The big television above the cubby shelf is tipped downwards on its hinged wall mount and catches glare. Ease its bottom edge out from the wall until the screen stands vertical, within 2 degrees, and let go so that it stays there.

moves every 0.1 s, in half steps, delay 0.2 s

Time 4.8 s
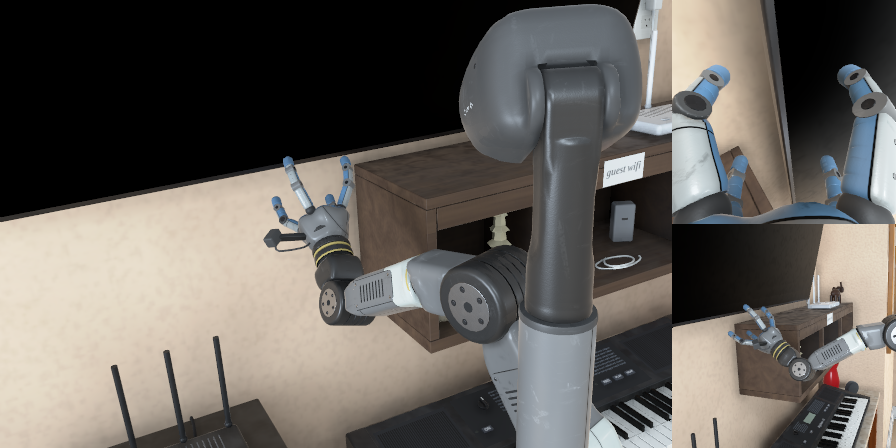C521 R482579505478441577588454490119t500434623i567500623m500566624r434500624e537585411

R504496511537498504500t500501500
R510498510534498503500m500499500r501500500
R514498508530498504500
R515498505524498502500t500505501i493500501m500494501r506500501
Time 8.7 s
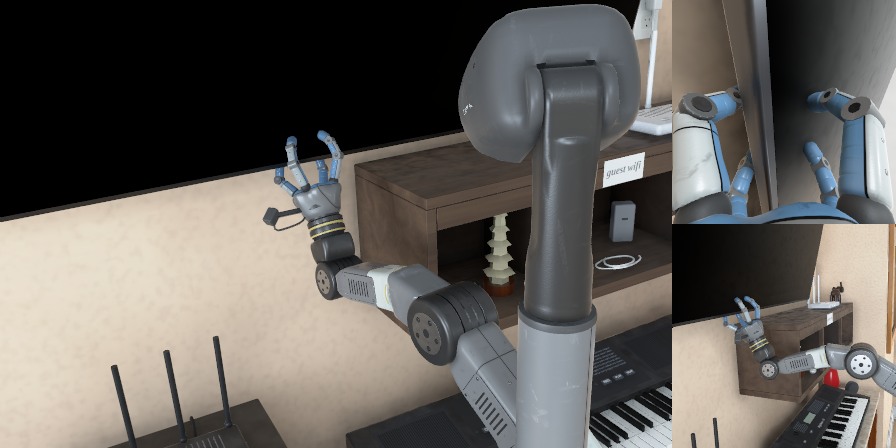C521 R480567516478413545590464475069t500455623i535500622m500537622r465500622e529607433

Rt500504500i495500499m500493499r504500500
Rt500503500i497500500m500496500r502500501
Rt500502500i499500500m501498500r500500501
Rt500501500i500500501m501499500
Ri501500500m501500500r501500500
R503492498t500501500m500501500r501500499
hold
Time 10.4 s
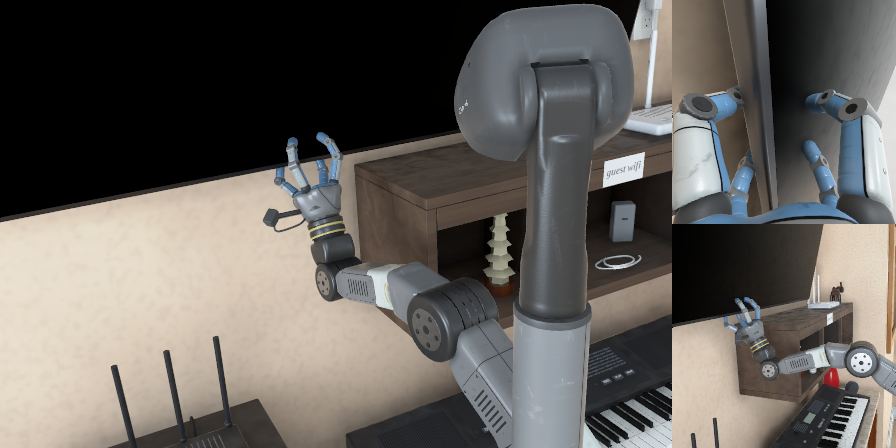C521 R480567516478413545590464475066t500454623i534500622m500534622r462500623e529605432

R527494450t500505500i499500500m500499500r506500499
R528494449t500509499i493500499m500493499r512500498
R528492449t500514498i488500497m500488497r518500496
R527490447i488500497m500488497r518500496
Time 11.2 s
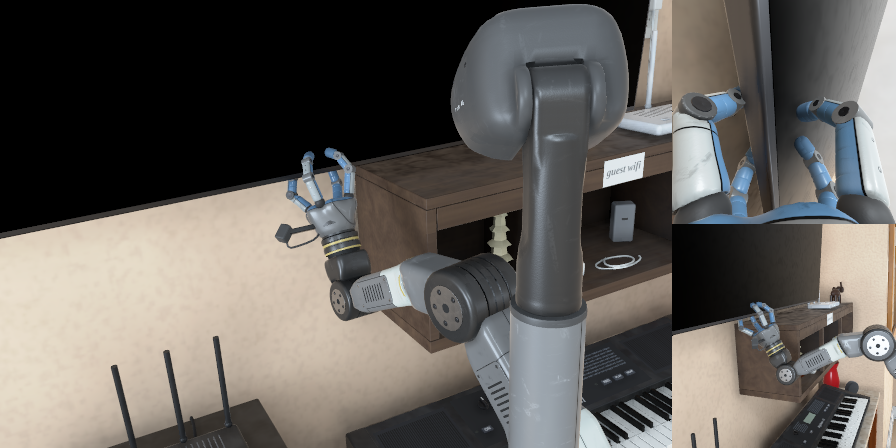C521 R486570503478414546590464476055t500455622i524500620m500524620r463500622e535593422

R521486465i507500502m500507502r504500500
R518486471t500503500i506500501m500505501r503500500
R516486475
Rt500506500i499500500m500499500r507500499
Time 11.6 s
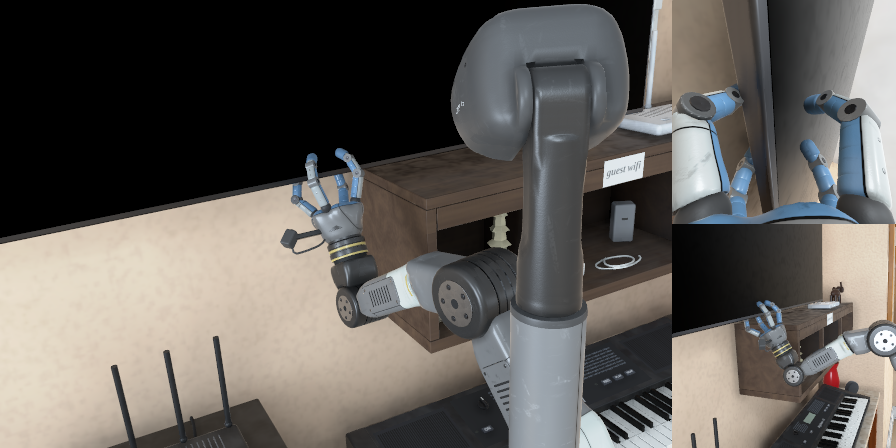C521 R488570498478414546590464476067t500453623i533500622m500533623r461500623e537590419

Rt500509500i494500499m500494499r512500498
Rt500514499i488500497m500488497r518500496
Ri489500497r518500496
R511490487t500506500i497500500m500498500r508500499
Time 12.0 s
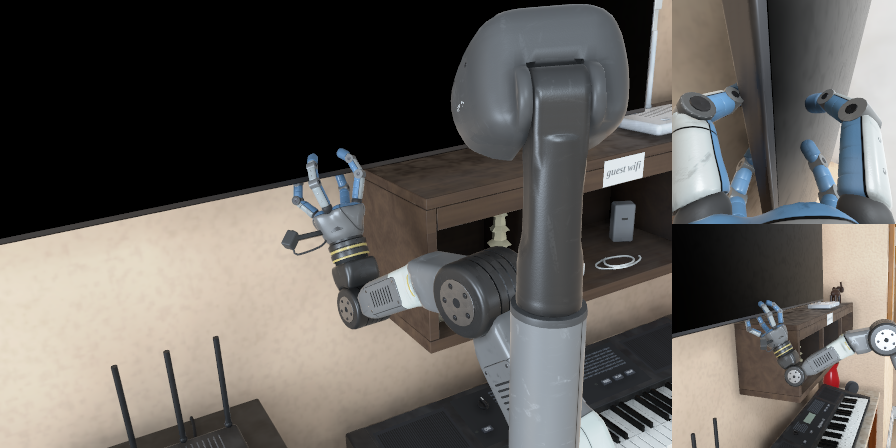C521 R488570498478414546590464476063t500453623i530500622m500530622r461500623e537589418

R506498494t500498500i507500502m500507502r498500500
R504510500t500496500i511500502m500511502r496500500
R503526501t500494500i511500501m500511501r494500500
R503540498494500497500t500489500i520500501m500520501r487500500
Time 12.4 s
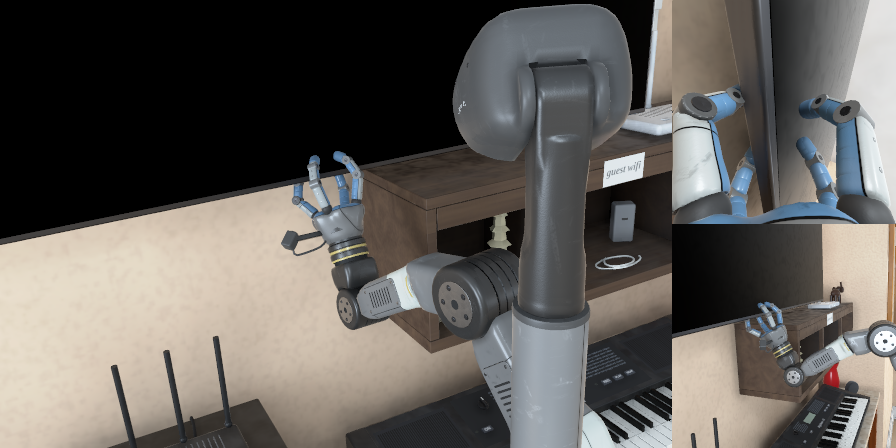C521 R488570498478413545590465475062t500453623i529500622m500528622r461500623e537590419

R507552492490500494500t500478500i530500501m500531501r474500499
R512552477487500494500t500479500i532500501m500532501r469500499
R519554457482500492500i526500499m500526499r478500499
R524548438479500491500t500496500i514500499r491500500
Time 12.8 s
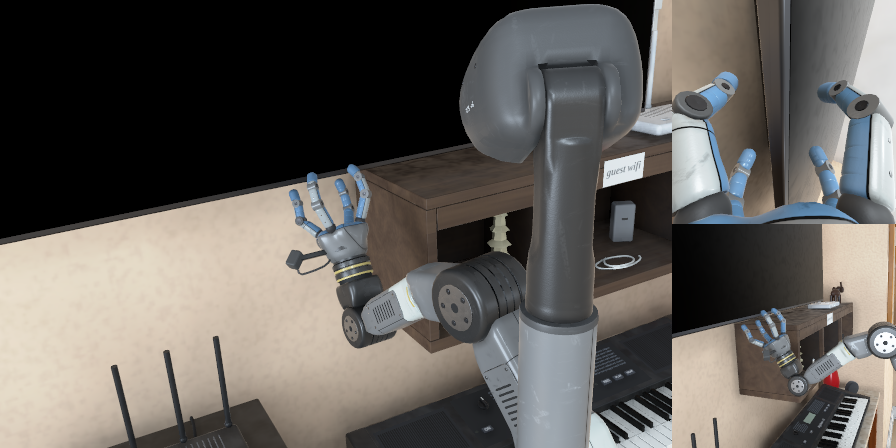C521 R489579496476416549589461477103t500436624i553500624m500553624r442500624e536591420

R531542425478500490500
R531534422478500490500
R530526427478502490500r501500500
R524516442483502491500
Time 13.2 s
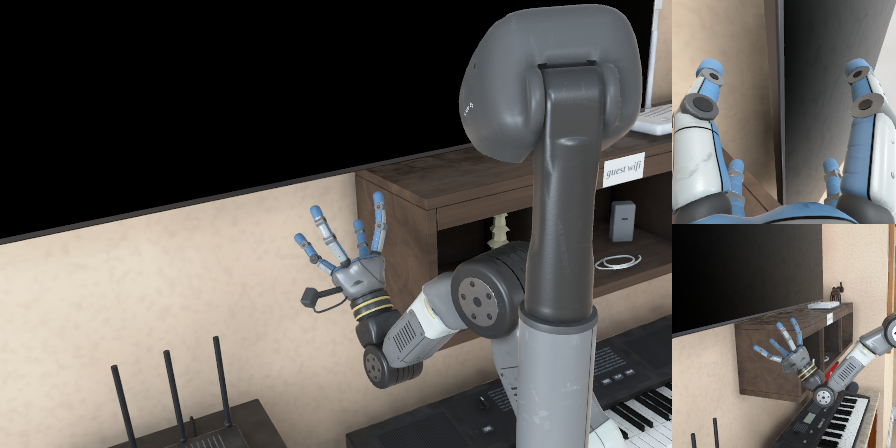C521 R494590483470427561586452484126t500427623i572500623m500572623r427500623e540584411

R517510461490500494500
R510504481495500499500
R505500493
hold
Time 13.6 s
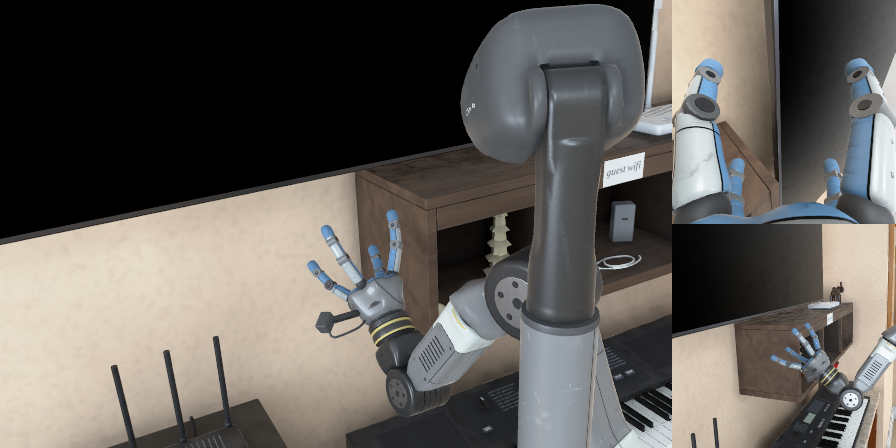C521 R498594472467436569583445489126t500428623i572500623m500572623r428500623e547579399

hold
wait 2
R503500501
hold
hold
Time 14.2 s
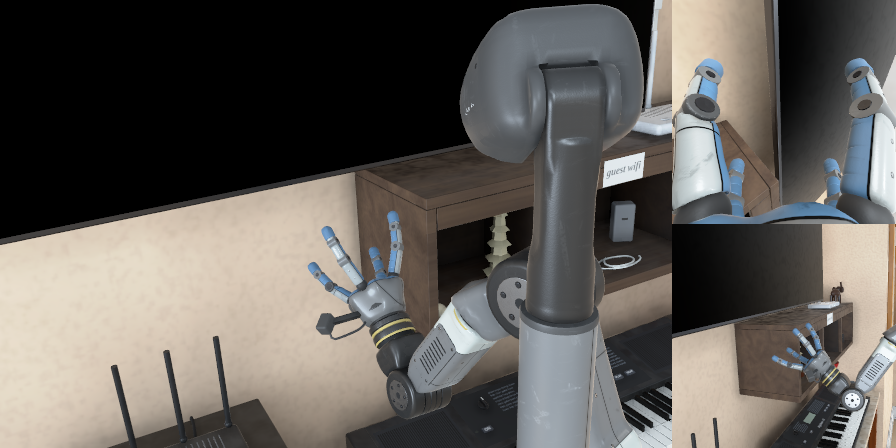C521 R498594472467436569583446489126t500428623i572500623m500572623r427500623e547579399

hold
R503498498
hold
hold
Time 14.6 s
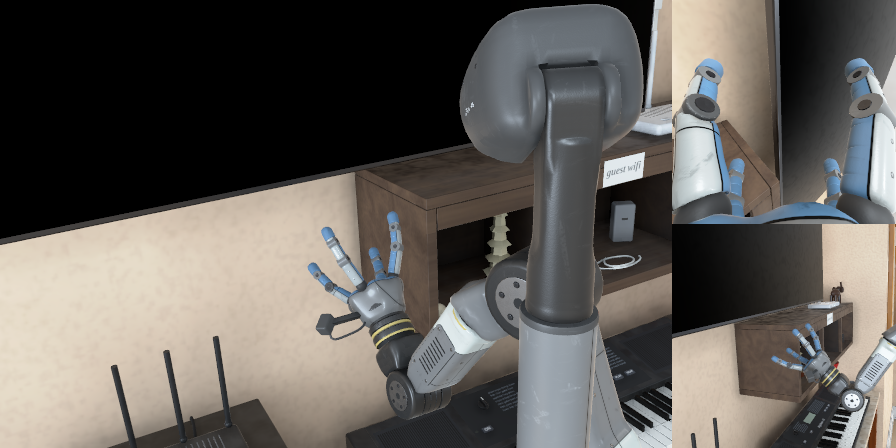C521 R498594472467436569583446489126t500428623i572500623m500572623r427500623e547579399

hold
hold
hold
hold
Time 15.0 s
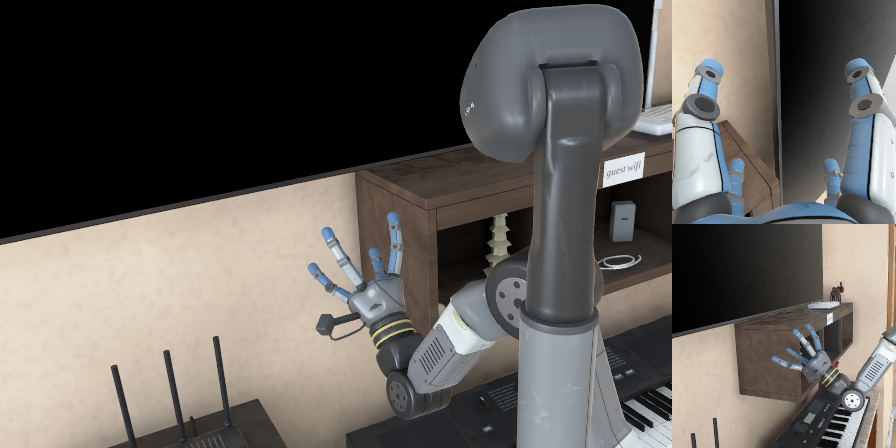C521 R498594472467436569583446489126t500428623i572500623m500572623r427500623e547579399

done
